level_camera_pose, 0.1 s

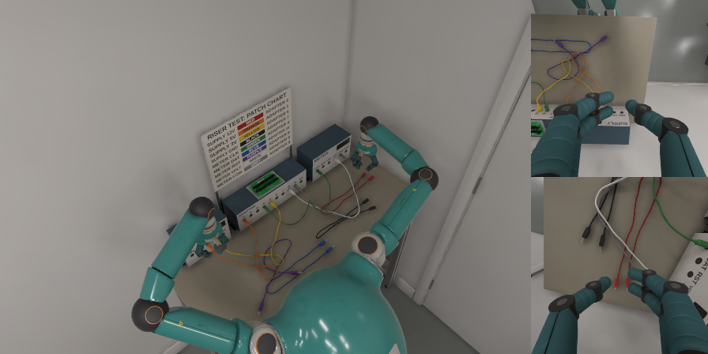R 325 1288 1216, 1 100 3, -85 -1 53, 22, tips 0 -20 146, 12 19 147, -12 19 147. L -255 1126 720, -4 100 5, -80 0 -60, 16, tips 0 17 145, 12 -16 146, -12 -16 146. Base. Camera 2305, -6 74 68, 100 8 0
R581822554501600503415499553022t500500500i500500500m500500500 L436781430496600505420500440016t500500500i500500500m500500500 B500500500

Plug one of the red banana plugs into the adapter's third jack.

R589829563501600503423499564022m500500499 L438774424496600504421499439016t500499500i500501500
